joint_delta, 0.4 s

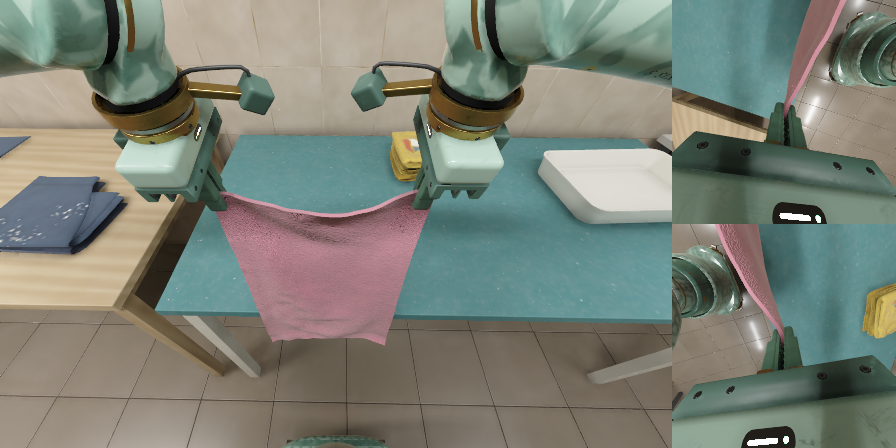R joints 112 34 -79 122 141 -123 41, 402 -111 334, 19 1 -98, 98 0 19, 3. L joints 115 43 -82 126 140 -120 35, 400 151 335, 21 0 -98, -98 0 -21, 3. Torso joints 312. Base. Head 0 49. Camera 155 0 565, 66 0 -75, 0 -100 0

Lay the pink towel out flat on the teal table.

R475498498484480500483502 L471497502481483497485501 B500500500 E500500
